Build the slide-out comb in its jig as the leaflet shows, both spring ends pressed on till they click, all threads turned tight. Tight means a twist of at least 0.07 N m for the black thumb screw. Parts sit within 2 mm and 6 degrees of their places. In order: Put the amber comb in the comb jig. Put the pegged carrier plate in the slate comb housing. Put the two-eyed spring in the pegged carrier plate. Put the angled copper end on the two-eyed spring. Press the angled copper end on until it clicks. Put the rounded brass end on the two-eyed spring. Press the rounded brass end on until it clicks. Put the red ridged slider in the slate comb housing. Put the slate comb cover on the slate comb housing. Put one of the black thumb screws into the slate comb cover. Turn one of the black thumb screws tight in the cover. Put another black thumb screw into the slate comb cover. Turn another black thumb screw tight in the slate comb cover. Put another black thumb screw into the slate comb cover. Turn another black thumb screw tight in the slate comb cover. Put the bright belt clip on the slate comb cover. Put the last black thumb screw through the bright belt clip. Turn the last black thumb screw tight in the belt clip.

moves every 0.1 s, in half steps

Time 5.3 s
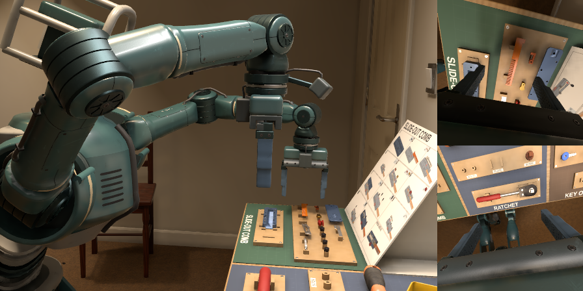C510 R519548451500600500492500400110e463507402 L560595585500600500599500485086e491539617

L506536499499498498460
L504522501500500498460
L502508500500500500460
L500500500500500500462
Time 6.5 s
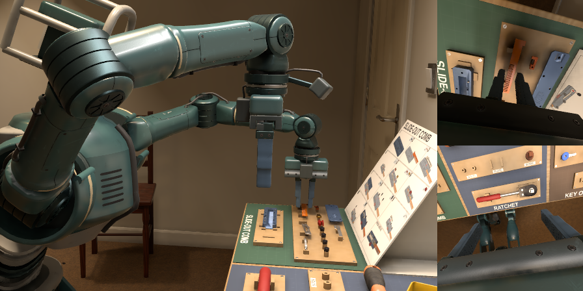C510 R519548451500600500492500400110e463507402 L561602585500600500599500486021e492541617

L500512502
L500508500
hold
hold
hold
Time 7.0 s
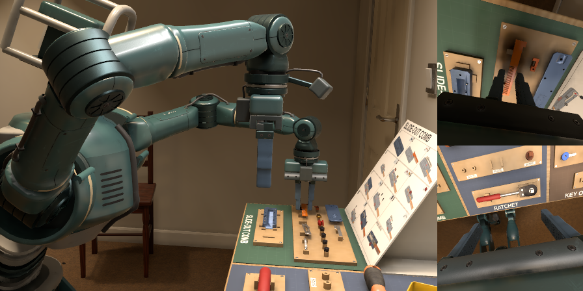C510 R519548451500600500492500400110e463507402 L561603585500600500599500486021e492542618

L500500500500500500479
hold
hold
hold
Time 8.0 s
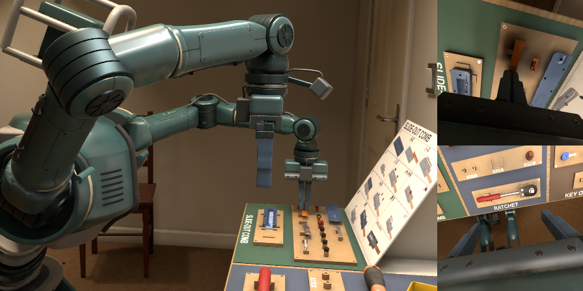C510 R519548451500600500492500400110e463507402 L561603585500600500599500486008e492542618

hold
hold
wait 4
L500496500
L500490500
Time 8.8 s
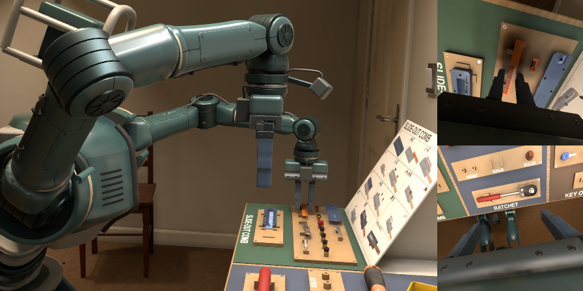C510 R519548451500600500492500400110e463507402 L561603585500600500599500486021e492542618

L500482500
L500480500
L500486500
hold
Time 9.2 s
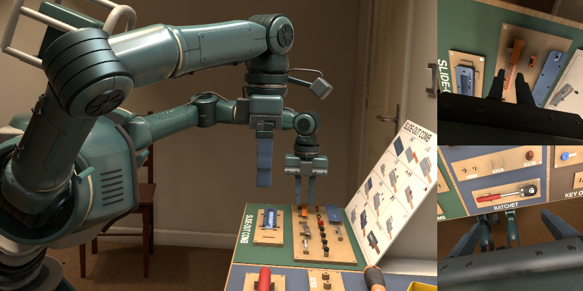C510 R519548451500600500492500400110e463507402 L561599585500600500599500486021e492541618

hold
hold
L500510500
L500518500
L500518500e502500499
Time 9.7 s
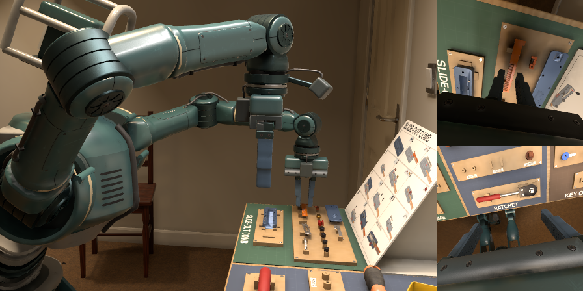C510 R519548451500600500492500400110e463507402 L561601585500600500599500486021e492542618

L500512500
L500506498
L500506500
hold
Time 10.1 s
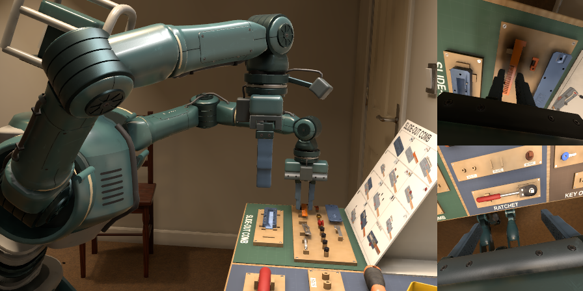C510 R519548451500600500492500400110e463507402 L561603585500600500599500486021e492542617

hold
hold
L500500500500500500479
hold
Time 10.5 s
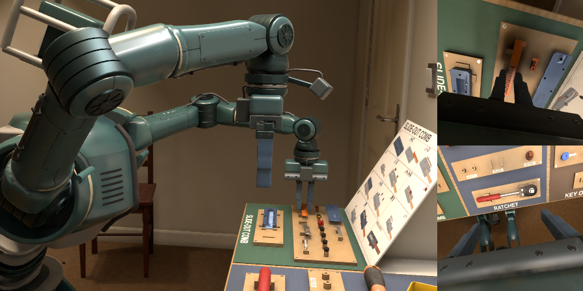C510 R519548451500600500492500400110e463507402 L561603585500600500599500486011e492542617

hold
hold
hold
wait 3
L500500500500500500521
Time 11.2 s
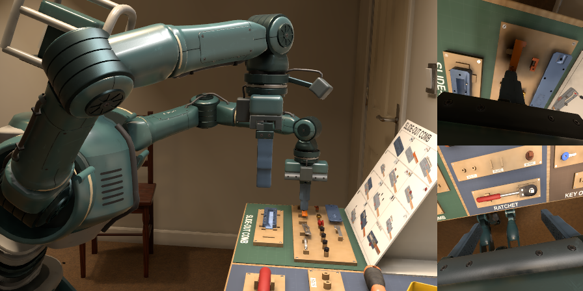C510 R519548451500600500492500400110e463507402 L561603585500600500599500486000e492542617

hold
hold
hold
hold
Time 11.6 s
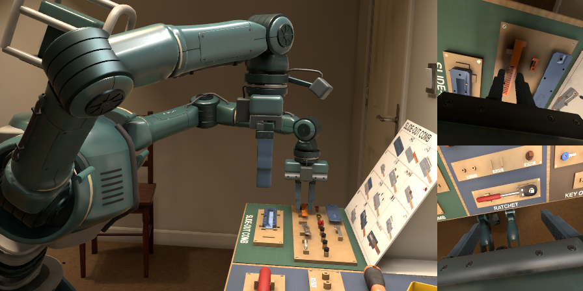C510 R519548451500600500492500400110e463507402 L561603585500600500599500486021e492542617

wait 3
L500496500
L500490500
L500482500
L500480500
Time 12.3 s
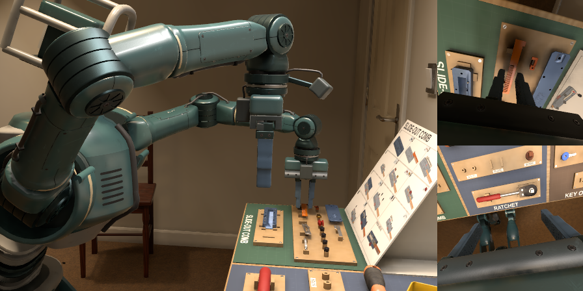C510 R519548451500600500492500400110e463507402 L561601585500600500599500486021e492541617

L500486500
L500494500
hold
hold
L500508500
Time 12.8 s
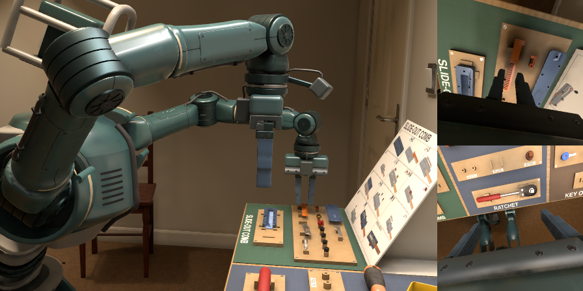C510 R519548451500600500492500400110e463507402 L561599585500600500599500486021e492540617

L500518500
L500520500
L500514500
hold
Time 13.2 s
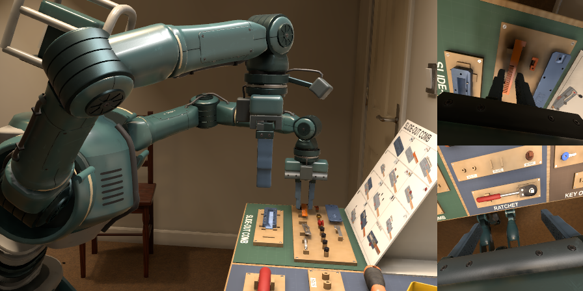C510 R519548451500600500492500400110e463507402 L561602585500600500599500486021e492542617

L500504500
hold
hold
hold
L500500500500500500479
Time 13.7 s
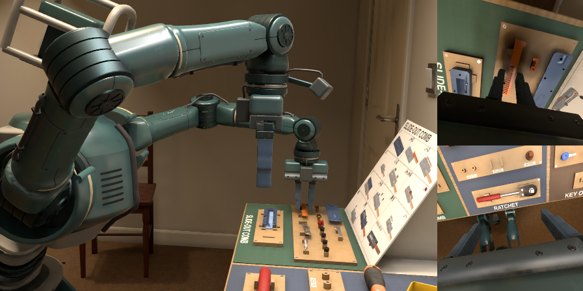C510 R519548451500600500492500400110e463507402 L561603585500600500599500486021e492542618

hold
hold
hold
hold
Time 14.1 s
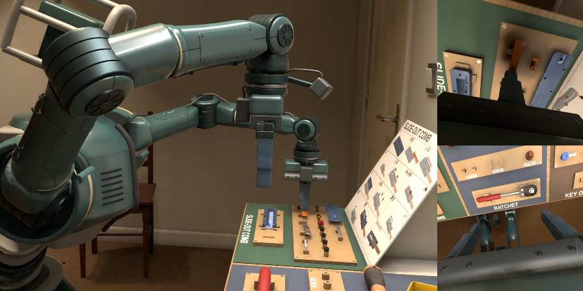C510 R519548451500600500492500400110e463507402 L561603585500600500599500486000e492542618

hold
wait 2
L500500500500500500521
hold
hold
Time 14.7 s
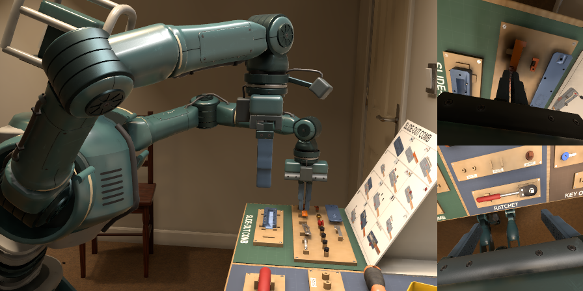C510 R519548451500600500492500400110e463507402 L561603585500600500599500486009e492542618

hold
hold
hold
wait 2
L500494498
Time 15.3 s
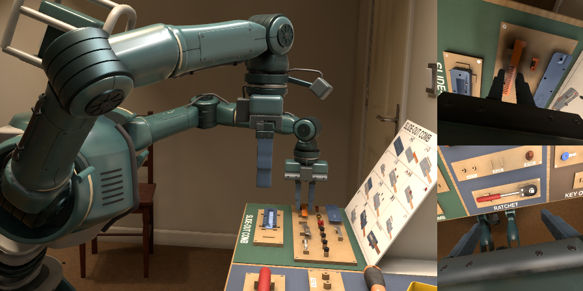C510 R519548451500600500492500400110e463507402 L561603585500600500599500486021e492542618

L503490497
L503494497
L502504499
L500510500
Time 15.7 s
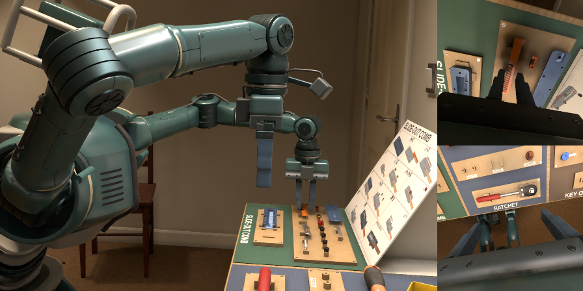C510 R519548451500600500492500400110e463507402 L561602585500600500599500486021e492542617

L500510500
L500508500
hold
L500502500
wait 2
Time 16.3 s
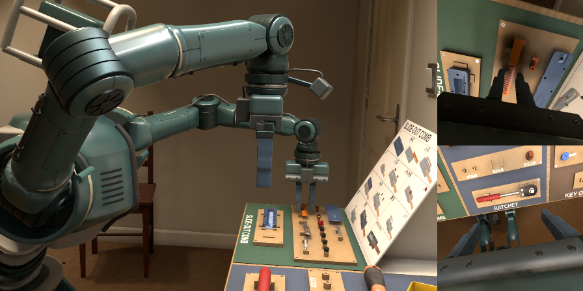C510 R519548451500600500492500400110e463507402 L561604585500600500599500486021e493542617

L500500500500502500479
hold
L500500500500500500500
hold
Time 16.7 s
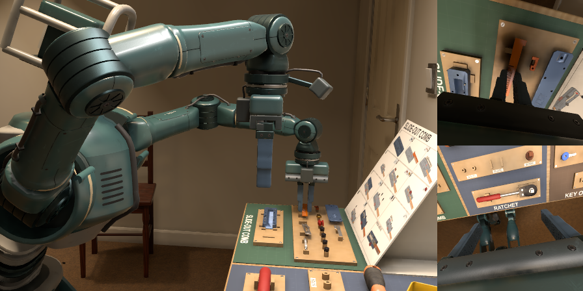C510 R519548451500600500492500400110e463507402 L561604585500600500599500485013e493542617

hold
hold
L495482495
L489466485
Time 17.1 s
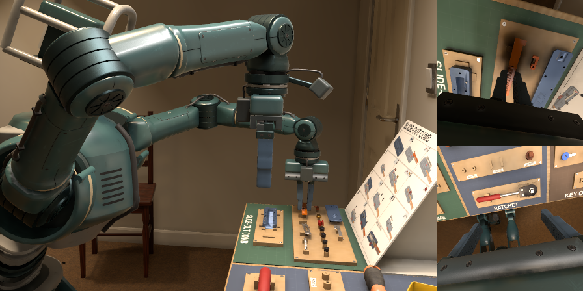C510 R519548451500600500492500400110e463507402 L561602584500600500599499486013e492542617

L472468456498500501500e494476499
L452484428495500505500
L441492413494498507500
L438496408494498507500
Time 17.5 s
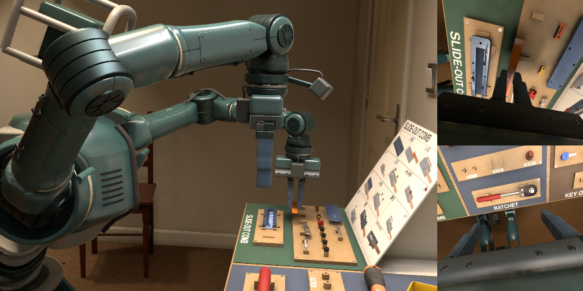C510 R519548451500600500492500400110e463507402 L551598569498600497599502486013e491539617

L439500407495500505500
L438502408495500505500e510490486
L441502413495498505500e513488483
L447502423495498505500e513490483
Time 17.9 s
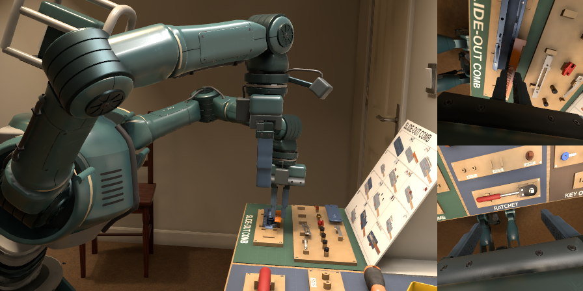C510 R519548451500600500492500400110e463507402 L538598551494600494599505487013e493537614

L462506445495500503500
L479510468
L491508485498500501500
hold
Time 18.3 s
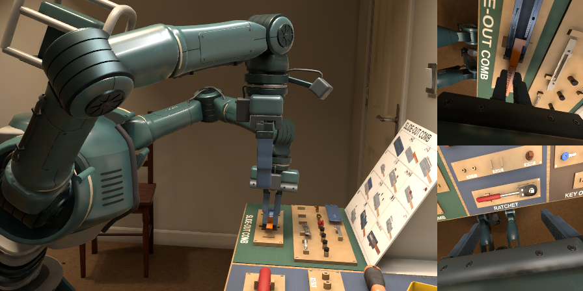C510 R519548451500600500492500400110e463507402 L533600544493599492599506487013e495537612

hold
hold
L500506502
L497512503
L499510504
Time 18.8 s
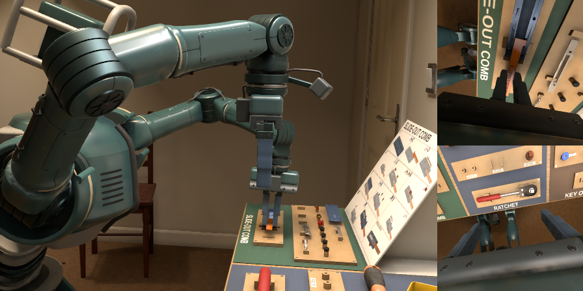C510 R519548451500600500492500400110e463507402 L533601545493599492599506487013e495537612

L503504503
L505504505
L505504505
L503508503503500495500
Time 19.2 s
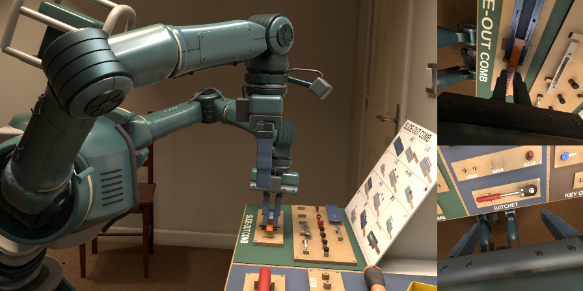C510 R519548451500600500492500400110e463507402 L534601545493599492599506487013e495538613

L500512500509500490500
hold
hold
L500500498
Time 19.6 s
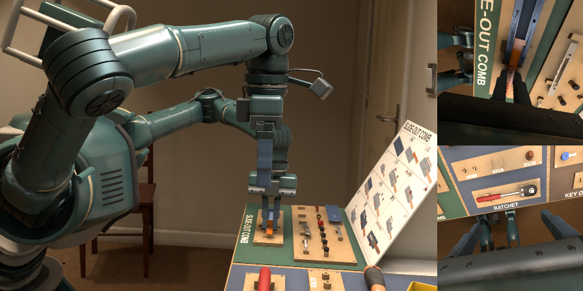C510 R519548451500600500492500400110e463507402 L534603545497600496599502487013e495537612

hold
L500500500500500498500
L500506500503500497500
L498512500508500494500
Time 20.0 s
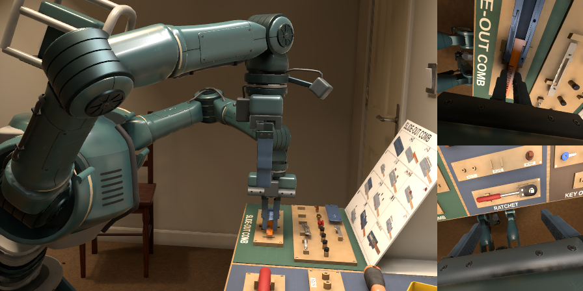C510 R519548451500600500492500400110e463507402 L534604545499600497599501488013e496537612

L498512500
L500508500
hold
hold
hold
